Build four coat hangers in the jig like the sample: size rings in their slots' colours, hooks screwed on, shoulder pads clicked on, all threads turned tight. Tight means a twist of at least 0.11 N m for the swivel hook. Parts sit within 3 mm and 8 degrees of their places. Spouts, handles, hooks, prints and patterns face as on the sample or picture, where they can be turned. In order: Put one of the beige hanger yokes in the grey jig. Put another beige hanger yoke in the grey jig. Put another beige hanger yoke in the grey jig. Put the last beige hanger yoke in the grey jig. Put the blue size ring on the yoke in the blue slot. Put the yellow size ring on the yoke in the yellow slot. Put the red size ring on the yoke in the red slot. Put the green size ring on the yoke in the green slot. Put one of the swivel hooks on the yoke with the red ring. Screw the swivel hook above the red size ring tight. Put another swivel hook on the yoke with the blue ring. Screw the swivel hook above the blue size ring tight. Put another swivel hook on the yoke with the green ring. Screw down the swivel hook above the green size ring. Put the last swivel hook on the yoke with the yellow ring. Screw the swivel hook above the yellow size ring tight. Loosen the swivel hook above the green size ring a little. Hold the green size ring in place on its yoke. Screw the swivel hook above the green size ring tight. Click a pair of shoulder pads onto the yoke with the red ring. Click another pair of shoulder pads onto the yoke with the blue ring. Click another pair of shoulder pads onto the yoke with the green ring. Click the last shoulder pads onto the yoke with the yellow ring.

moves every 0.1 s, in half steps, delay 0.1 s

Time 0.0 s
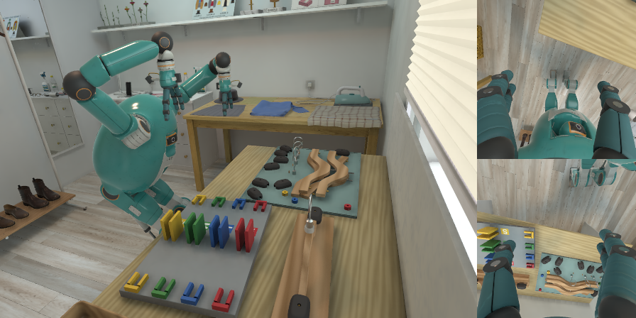C524 R436561509501600500512500599126t500425646i512574647m488574647e372530482 L479586603499600500488500401126t500575645i512426647m488426647e467541675

hold
R500494500 L500494500e506506499
R498482501e487474514 L498480501e514510496
R498468501499500498500e481454523 L497466499e516504495
R497454499e482444524 L497454499499500498500e514494492
R497446499e484442525 L500446500e508486491
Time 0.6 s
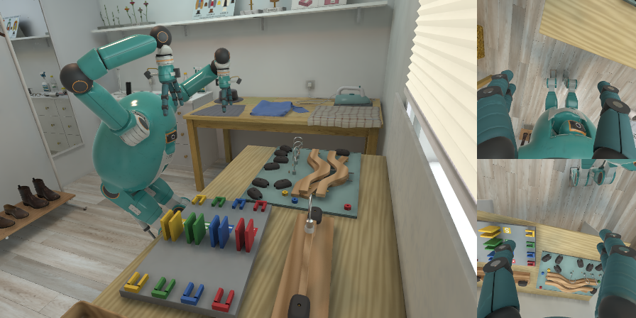C524 R435555509502600499512500599126t500425646i512574647m488574647e370524484 L479580603500600500488500401126t500575645i512426647m488426647e469542675

R498454501e488446519 L500454500e505480493
R498458501e489448513 L500458500e501476495
R500458500e490448510 L500458500e499474494
R500460500e492450507 L500460500e499472494
R500462500e493450504 L500462500e497474495
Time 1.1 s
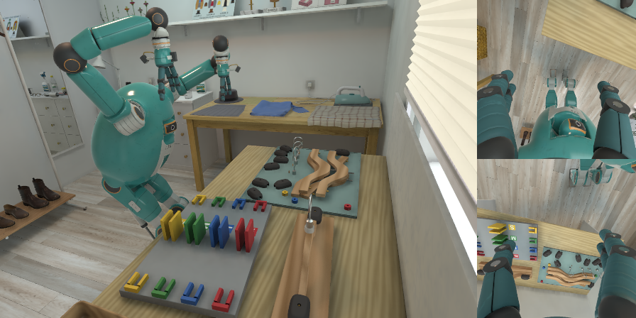C524 R435542509502600499512500599126t500425646i512574647m488574647e366509489 L479567603500600500488500401126t500575645i512426647m488426647e470536673

R502466499e494448506 L500466500e497476495
R504478500e495450503 L502480499e496482498
R506494499501500502500e503470501 L504498500501500502500e502502496
R506502499 L503506501
hold
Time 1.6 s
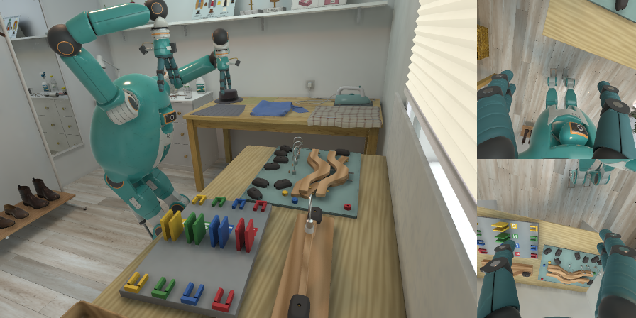C524 R435536509500600500512500599126t500425646i512574647m488574647e365496491 L479562603499600500488500401126t500575645i512426647m488426647e470531671

R498496501
hold
hold
B503498496
B508493489
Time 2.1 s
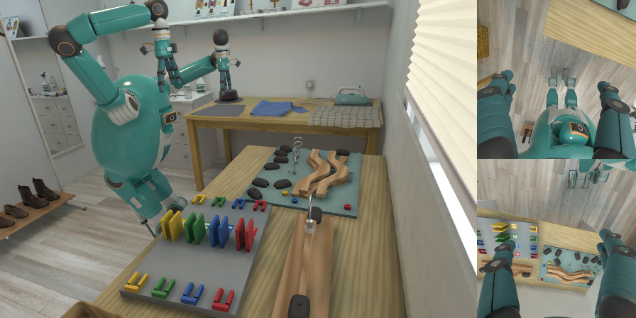C524 R436536509501600500512500599126t500425646i512574647m488574647e366497491 L479562603499600500488500401126t500575645i512426647m488426647e470532671

L502500496 B515488481
B521483473
B526478466
B531474459
B535470454
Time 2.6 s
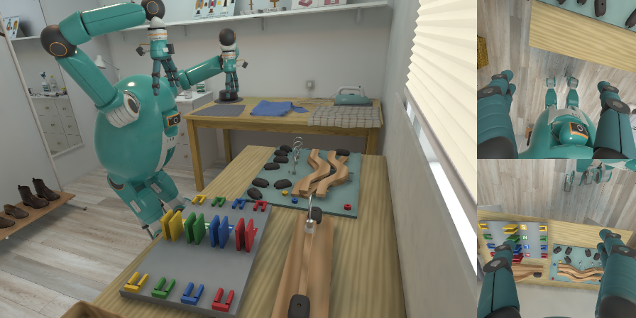C524 R436536493501600500521500598126t500425646i512574647m488574647e365497483 L489562582500600500478500402126t500575645i512426647m488426647e483532654

B538467449
B541464445
B543463442
B544462441
B544461441
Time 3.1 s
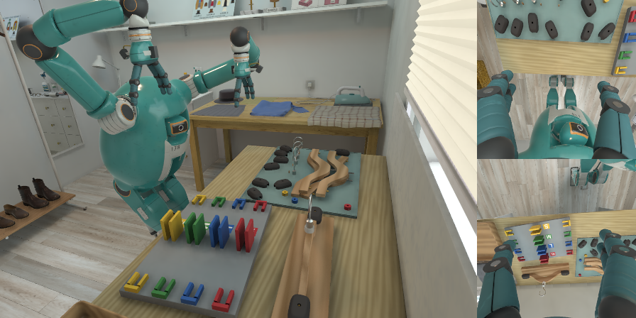C524 R432536459501600500541500591126t500425646i512574647m488574647e360497464 L502562535499600500459500409126t500575645i512426647m488426647e511532609

B544461441
B542463443
B540465446
B537468450
B533472456
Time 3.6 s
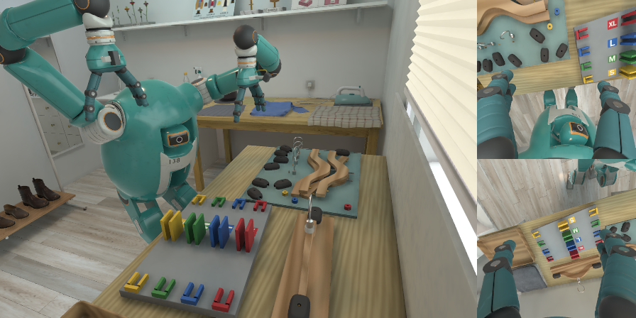C524 R419536424501600500560500580126t500425646i512574647m488574647e351497445 L504562484500600501440500420126t500575645i512426647m488426647e529532553

B529476462
B524480468
B518485475
B512490484
B506495492
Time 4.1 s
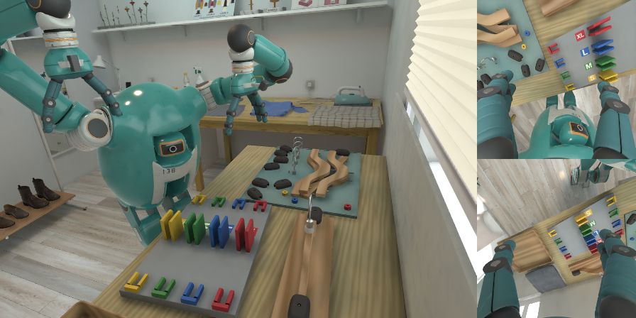C524 R409537406501600500569500572126t500425646i512574647m488574647e343497435 L501562454500600501430500428126t500575645i512426647m488426647e534532516

hold
hold
hold
hold
hold
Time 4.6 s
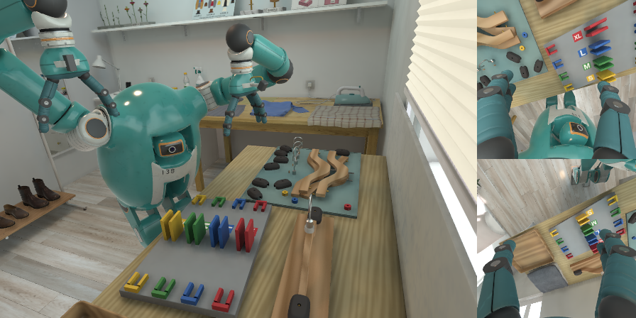C524 R408536406501600499570500571126t500425646i512574647m488574647e342497434 L500562454500600500430500429126t500575645i512426647m488426647e535532513

hold
hold
Rt500505500i500495500m500495500 L506504507500496500500t500495500i500505500m500505500
Rt500512500i500488500m500488500 L512508513500488500500t500488500i500512500m500512500e507490525
Rt500511500i500489500m500489500 L522514524500478500500t500488500i500512500m500512500e512484544
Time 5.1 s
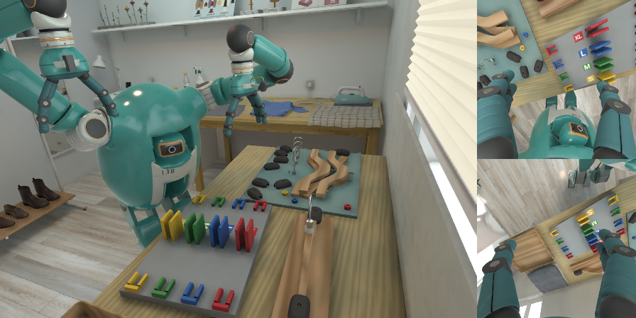C524 R408536405500600499570500571125t500428646i512570647m488570647e342497434 L501563454500600501431500427125t500572646i512429647m488429647e535533513

Rt500510499i500490499m500490499 L531518536500470500500t500490500i500511500m500511500e516482556
Rt500507499i500490499m500490499 L539524546500462500500t500493500i500511500m500511500e517490570
Rt500506500i500489500m500489500 L548526552500456500500t500495500i500511500m500511500e517496574
Rt500506500i500488500m500488500 L551532555500452500500t500495500i500511500m500511500e517508574
Rt500506500i500487500m500487500 L549532555500452500500t500494500i500511500m500511500e513510573
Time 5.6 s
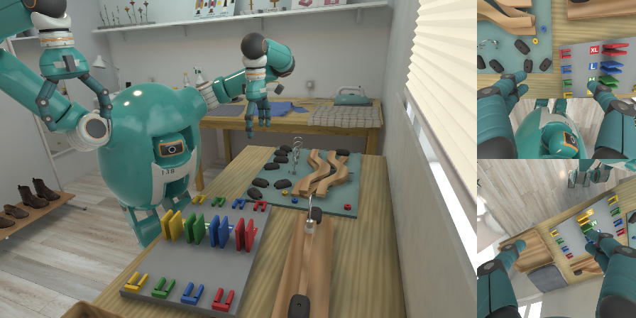C524 R408536405501600500570500571093t500443646i512552647m488552647e342497434 L511569466500600500460500408092t500558646i512448647m488448647e539530530

Rt500507500i500488500m500488500 L548530556500452500500t500492500i500511500m500511500
Rt500508500i500495500m500495500 L551530555500452500500t500491500i500511500m500511500
Rt500509500i500495500m500495500 L551532555500452500500t500491500i500512500m500512500
Rt500509500i500497500m500497500 L549530555500452500500t500491500i500511500m500511500
Rt500501500i500497500m500497500 L550530557500452500500t500492500i500505500m500505500
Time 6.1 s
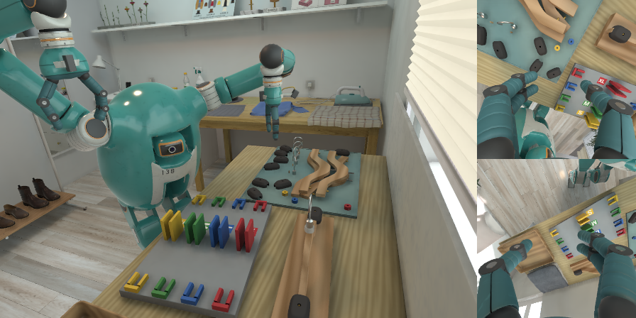C524 R408536405501600500570500571069t500454646i512540647m488540647e342497434 L525578481500600500506500400064t500546646i512465647m488465647e541533550

Rt500515498i500486498m500486498 L550532557500452500500t500492500i500504500m500504500
Rt500501500i500499500m500499500 L550532557500452500500t500489500
Rt500516498i500491499m500491499 L551532555501452498500t500491498i500510498m500510498
Rt500498501i500506501m500506501 L551530555501452498500t500497500i500501500m500501500
L550530557500452500500t500498500i500499500m500499500
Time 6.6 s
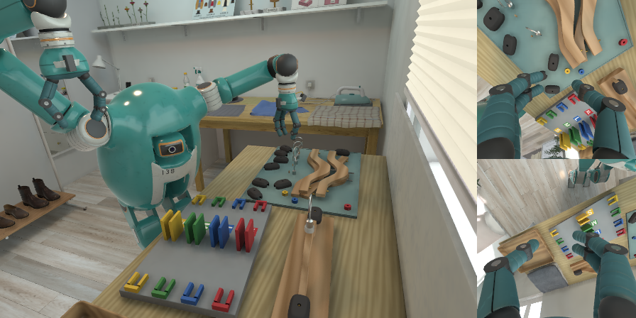C524 R408536405501600499570500571048t500467645i512531646m488531646e342497434 L539586496500600500550500413041t500532645i512474646m488474646e539536569

L550532557500452500500
Rt500497500 L550532557500452500500
L550530557500452500500
Ri500501500m500501500 L549530555500452500500
L549532555501452498500
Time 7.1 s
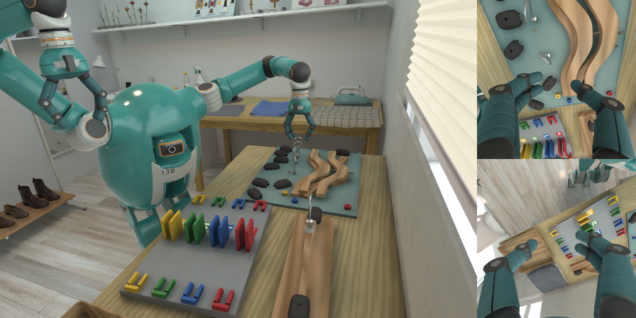C524 R408536405501600499570500571059t500461646i512537647m488537647e342497434 L552595512499600499584500445043t500531646i512471647m488471647e533537583

L548530556501452498500
L548530556500452500500
L549532555500454500500
L549532555500454500500
L547530554501454498500
